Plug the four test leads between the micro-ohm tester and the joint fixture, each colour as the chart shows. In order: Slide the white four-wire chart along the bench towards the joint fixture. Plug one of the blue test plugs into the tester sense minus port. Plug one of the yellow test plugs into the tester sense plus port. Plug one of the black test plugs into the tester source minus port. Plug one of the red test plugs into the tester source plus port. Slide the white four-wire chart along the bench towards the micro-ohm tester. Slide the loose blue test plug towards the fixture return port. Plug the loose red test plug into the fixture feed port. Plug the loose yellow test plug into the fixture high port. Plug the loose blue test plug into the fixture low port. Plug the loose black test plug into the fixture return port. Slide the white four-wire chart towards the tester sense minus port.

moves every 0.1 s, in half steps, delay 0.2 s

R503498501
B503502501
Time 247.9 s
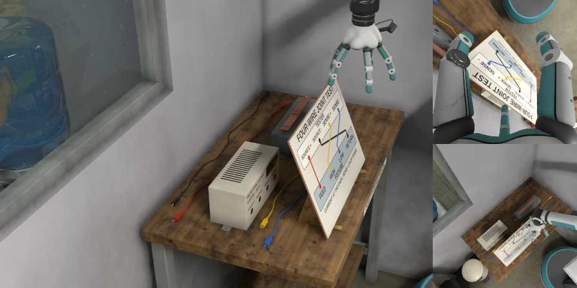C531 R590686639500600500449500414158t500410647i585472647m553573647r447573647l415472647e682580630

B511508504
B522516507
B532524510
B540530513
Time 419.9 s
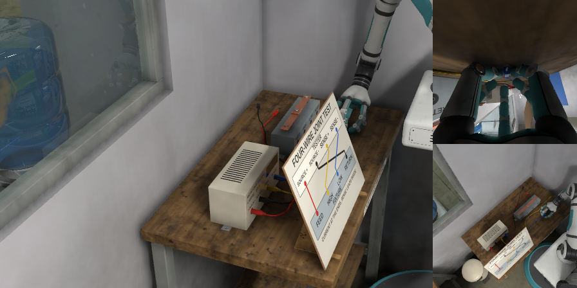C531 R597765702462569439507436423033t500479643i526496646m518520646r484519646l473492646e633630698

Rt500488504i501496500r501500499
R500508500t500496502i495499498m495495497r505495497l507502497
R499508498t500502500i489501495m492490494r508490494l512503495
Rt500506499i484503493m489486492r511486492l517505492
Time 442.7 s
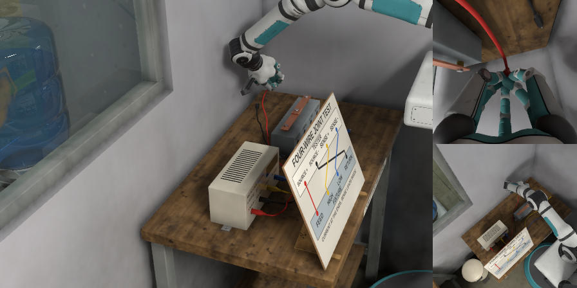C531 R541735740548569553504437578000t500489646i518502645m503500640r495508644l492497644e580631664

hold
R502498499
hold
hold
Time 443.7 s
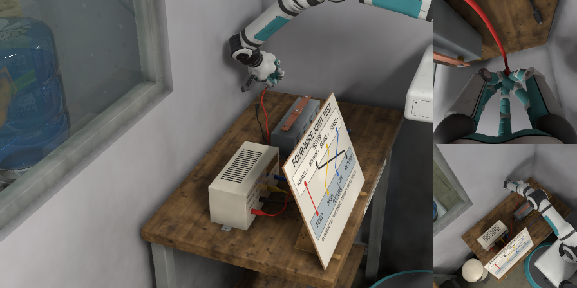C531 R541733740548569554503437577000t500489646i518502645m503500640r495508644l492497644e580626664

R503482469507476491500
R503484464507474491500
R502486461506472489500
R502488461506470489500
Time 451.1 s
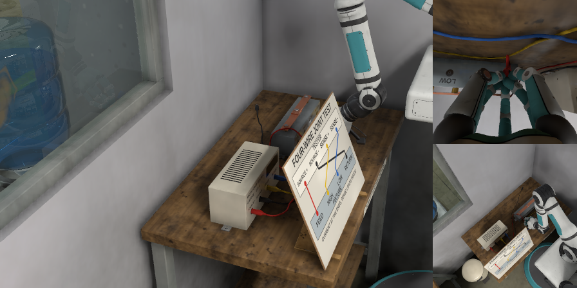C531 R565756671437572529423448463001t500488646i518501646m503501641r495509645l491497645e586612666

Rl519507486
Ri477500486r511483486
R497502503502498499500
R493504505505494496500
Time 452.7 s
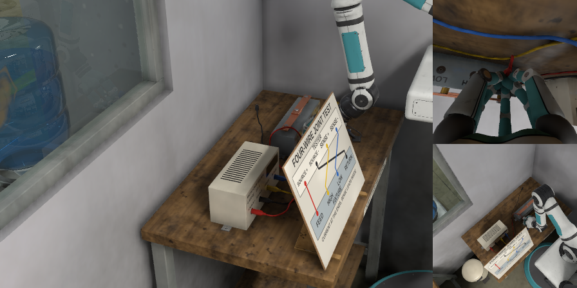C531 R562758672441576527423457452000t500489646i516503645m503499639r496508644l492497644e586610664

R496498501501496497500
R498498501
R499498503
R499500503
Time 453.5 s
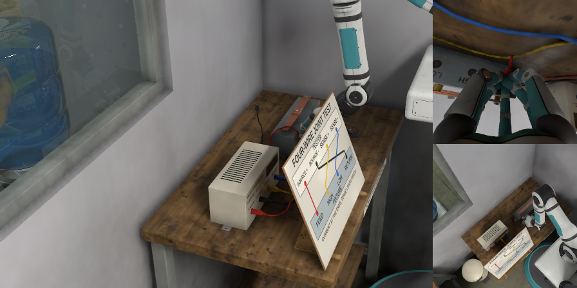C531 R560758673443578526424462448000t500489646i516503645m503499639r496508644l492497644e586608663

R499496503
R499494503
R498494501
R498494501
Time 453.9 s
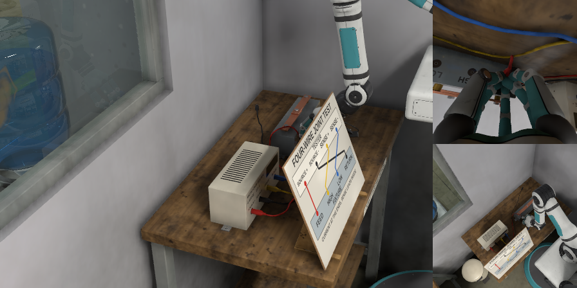C531 R560758673443578526424462448000t500489646i516502645m503499639r496508644l492497644e586608663

R498494501
R498494501
R498494501
R499494503
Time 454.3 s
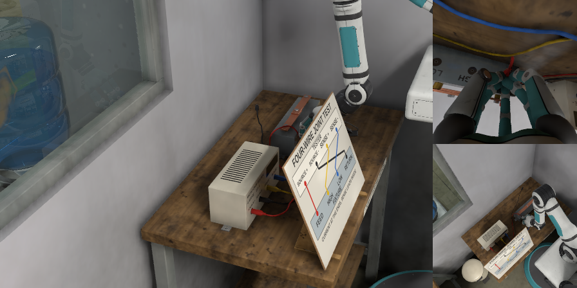C531 R560757673444578526424462448000t500489646i516503645m503499639r496508644l492497644e587607662

hold
R497496503
hold
Rl518507487
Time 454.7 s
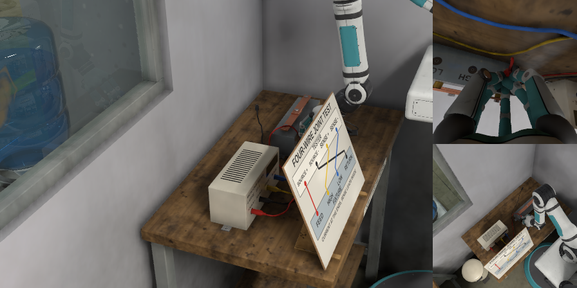C531 R560757673444578526424462448000t500489646i516503645m503499639r496508644l492497644e587606662

hold
hold
hold
R500498500499504503500
R504498499498506505500
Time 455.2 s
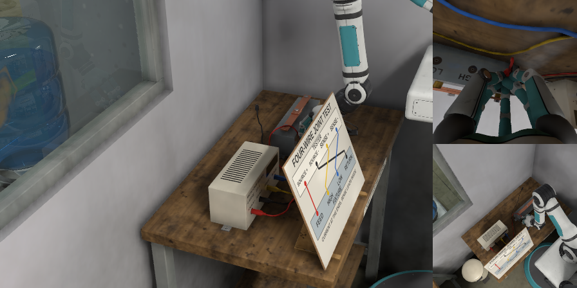C531 R559757673444578526424462448000t500489646i516503645m503498639r496508644l492497644e587606662

R504498499500502506500
R504498500503500507500
R504498500503500507500
R504498499502500506500t500514491i482499489m493496495r508486489l515506489
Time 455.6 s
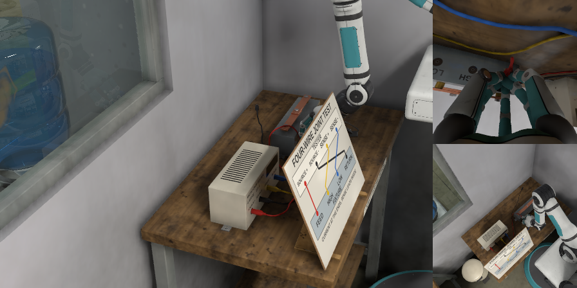C531 R560757673442577527424460449000t500489646i515502645m503498639r496508644l492497644e587607662

R502498499504498505500t500514492
R502498499504498505500t500511494i485498492m495499498r506489492l512505492
R503500501502500506500t500507496i490496496m498503502r503494496l507503496
R503500501501500504500
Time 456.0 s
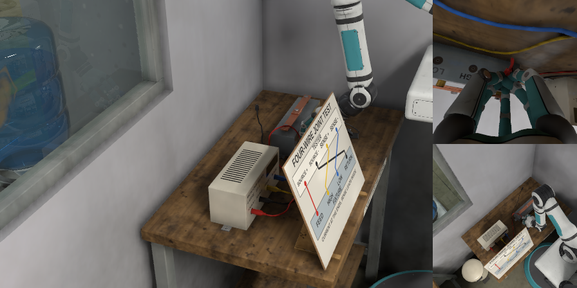C531 R560756673438573529426458448000t500489646i516502645m503498639r496508644l492497644e586610663

Ri490496496
Rt500507496i490496496m499503501
Ri491496496r503493496l507503496
hold
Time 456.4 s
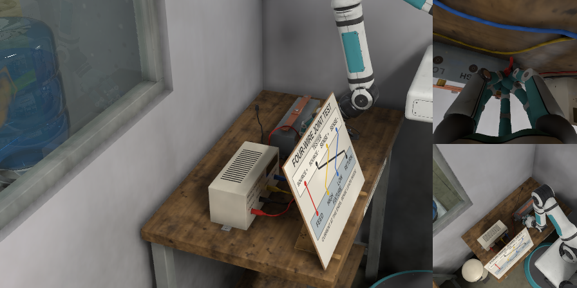C531 R560757673437572529427457447000t500488646i516502645m503499640r495509645l491497645e586611664

hold
R500496500497502497500m499503502
R501494502491506495500l507502496
Rt500508496i490497495m498502501r504492495l508503495
R501498502i488497494m498501500l509503494
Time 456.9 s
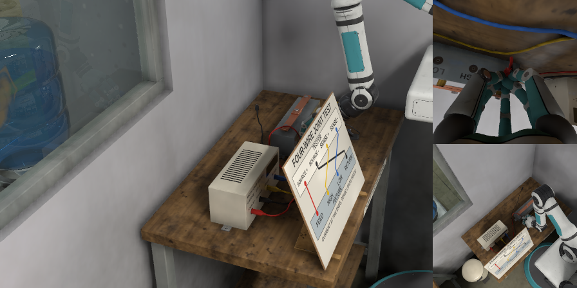C531 R560756673438573528425457449001t500488646i516501645m503499640r495509645l491497645e586609663

R498498501t500509495r505491494
R496498501
R497498503m497501500l510503494
R497498503t500511494i486498493m496500499r506489493l511504493
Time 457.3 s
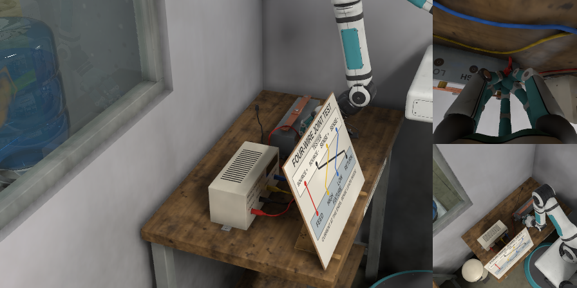C531 R560756673440575528424457451000t500488646i516501645m503499640r495509645l491497645e586608663

R495498504t500512493i484499492m495498498r507488492l513505492
R494500502t500513492i483499490m494497496r508487490l515505490
Rt500514491i481500489m494496495r509486489l516506489
Rt500514492i482500490
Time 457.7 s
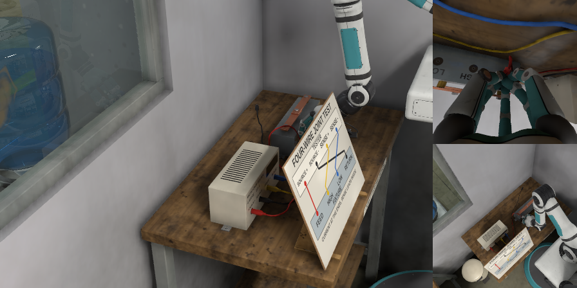C531 R559756673440575528424457451000t500488646i516501645m502498640r496508645l491497645e586608663

Rm494497496r508487490l515506490
hold
hold
R503498501499502503500l515505490
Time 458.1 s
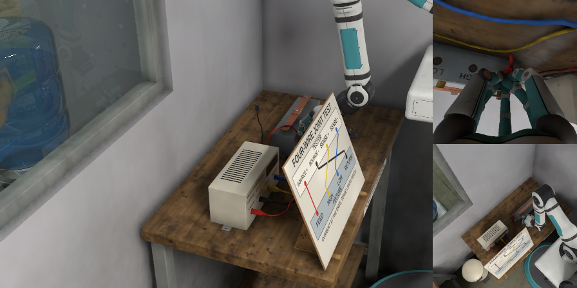C531 R559756673440575528424457451000t500488646i516501645m503498640r496508644l492497645e586608663

R504496500498504507500i483499491r508487491
R504498499502502510500t500512493i484500491m495498497r507488491l514505491
R504498499504500511500t500500501i498495501m504511507r498501502l498500502
R504498500506500509500i496496501
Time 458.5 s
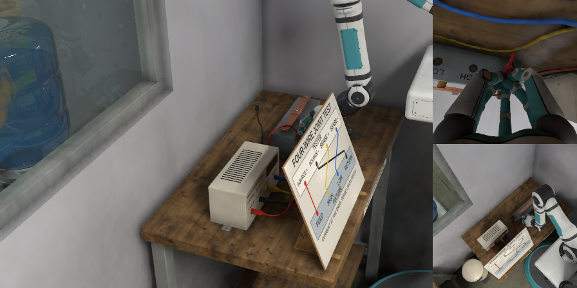C531 R559756673438573529425454452000t500489646i515501645m502498640r496508645l492497645e586610664

Rt500501500
Rt500501499i497497500
Ri494498499r500498499
Rt500501499i493498499r500498499
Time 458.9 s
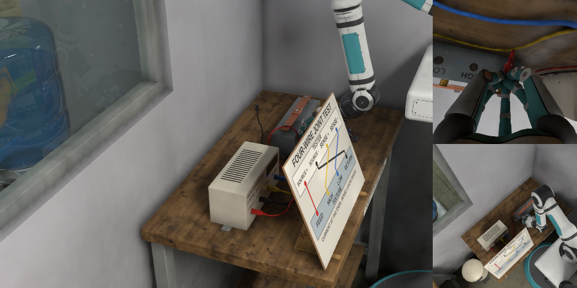C531 R559756673434569531427452451004t500488648i516498647m503503643r494511647l489497647e585612664

Ri493499499r500498499
Ri493500498r501497499
hold
Rm501502502
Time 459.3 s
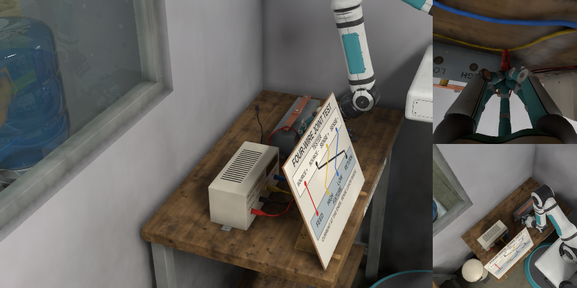C531 R559756673434569531427452451007t500488647i513496648m506508646r493510647l489497647e585612664

Rt500502500i494501498r502497499l502500500
R500496500493506498500t500506499i492503500m498498501r504495499l505501500
R498496501484512493500i492503501m496496501r505494501l506502501
R498494501481514490500t500508499i490504499m495494502r505493501l508502501
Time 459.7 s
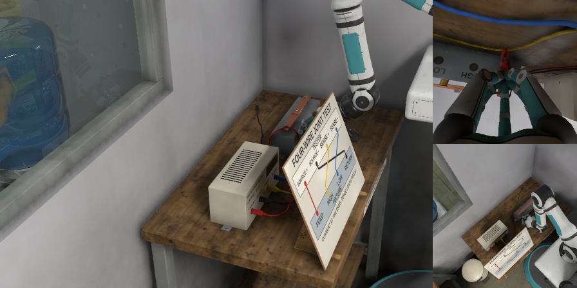C531 R559756673434569531427452451008t500487647i511496648m506508647r493510648l489497647e585612664

R498494501482516492500t500508498i490504497m494492499r506491498l509503499
R498494501482516492500t500510498m493491497r506491496l510503497
R497494503482516492500t500512497r506491496l510503496
R497496503487510494500t500517490i478508488m486481488r513481488l521507488
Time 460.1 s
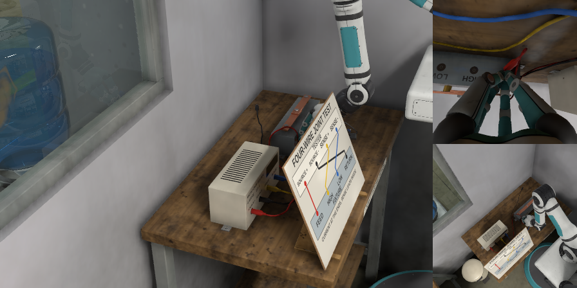C531 R559755673441576528420451465006t500489650i510497652m507509652r495509652l491497651e587606662

Rt500526483i465512477m478471477r521471478l534511478
Rt500529478i459514470m474466470r524466471l540513471
Rt500529480
R498498501500500500500i461513471l538512472
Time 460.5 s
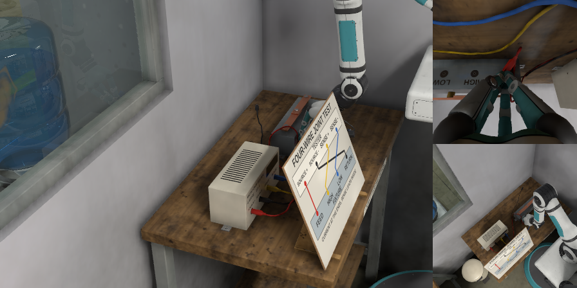C531 R558755673446581525416452475001t500491650i508497651m506507651r496507651l493498651e588602660

Rt500528481
hold
hold
hold
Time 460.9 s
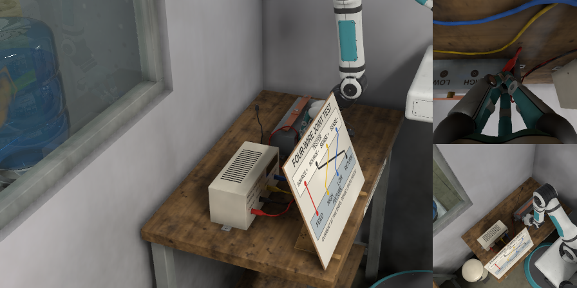C531 R558755673447581525416452476001t500491649i507497651m506506651r497507651l494498650e588602660

R498498501
hold
hold
hold
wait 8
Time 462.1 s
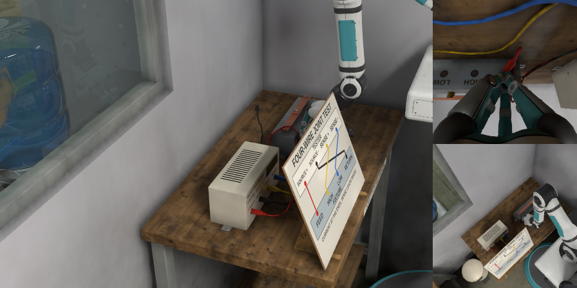C531 R558755673447581525416452476001t500491649i507497651m506506651r497507651l494498650e588602660

hold
hold
hold
hold
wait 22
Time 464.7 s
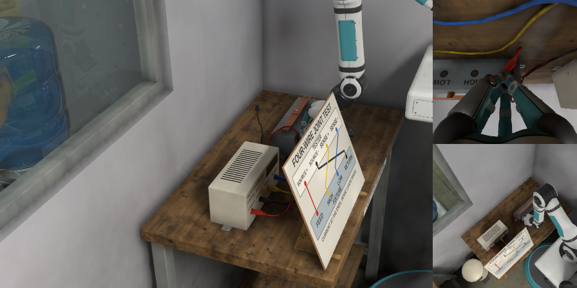C531 R558755673447581525416452476001t500491649i507497651m506506651r497507651l494498650e588602660

hold
hold
hold
hold
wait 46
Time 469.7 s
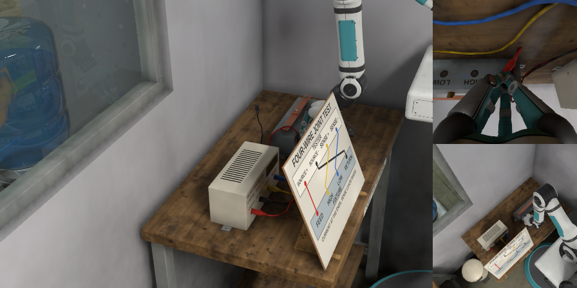C531 R558755673447581525416452476001t500491649i507497651m506506651r497507651l494498650e588602660

hold
hold
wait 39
R506494498501502504500t500524485i467511478m478472478r519472478l531510479
R512490493503506507500t500525483i465512475m477470475r520470476l534511476
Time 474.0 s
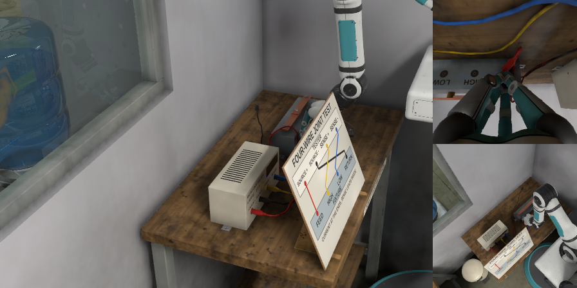C531 R558755673447581525416452476001t500491649i507497651m506506651r497507651l494498650e588602660

R519492484504508511500t500515489i476508484m483479484r514478484l522507486
R524496478504508511500t500499495i499501496m498499496r500497494l500499497
R520502475506506510500t500486497i508498494m507512495r490511495l490497495
R515506473506504510500t500486499i511498494m508513497r490512497l484495496
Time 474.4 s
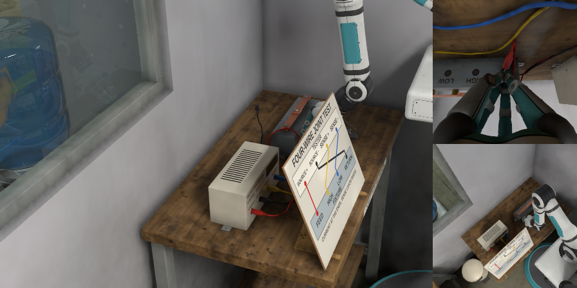C531 R561753671443577529418448478002t500490649i508496651m506507651r496508651l493498651e587603659

R515510473506502509500t500489500i515497498m510515500r491512499l484496498
R514512475506500509500i512497501m505507499r495507500l489497500
R514518480505500507500
R512522487504500505500m500500498
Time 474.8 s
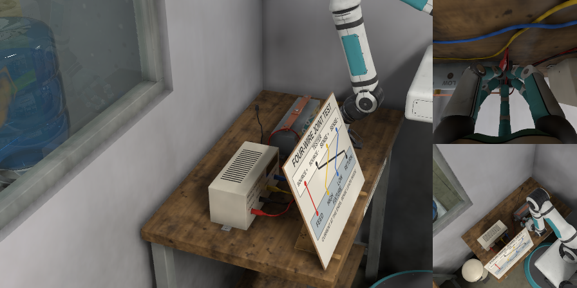C531 R563755666439572534421443478032t500476647i519494646m514520648r486519647l479493647e581610655

R508522493
R506520498
R504512500
hold
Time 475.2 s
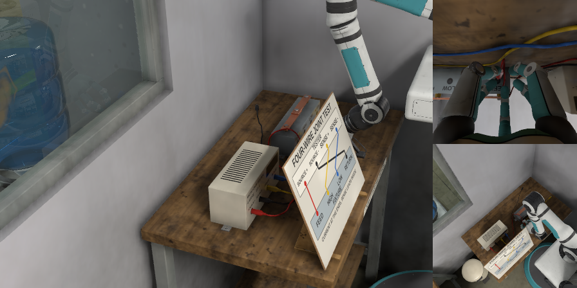C531 R565760663437569536422442477034t500475647i524493647m515520646r485520647l476493646e576620653

hold
hold
R502500499
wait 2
R503498501
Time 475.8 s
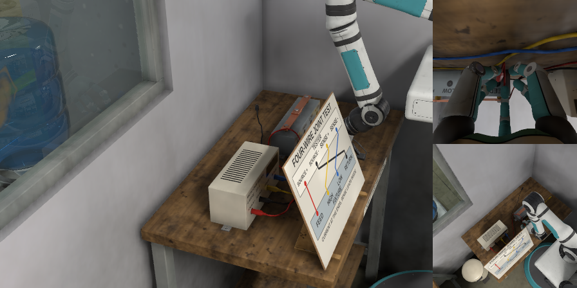C531 R565761663437569536422442477034t500475647i524493647m515520646r485520647l476493646e576621653

hold
R498500507
R494502513
R489504517500502500500
R490502519
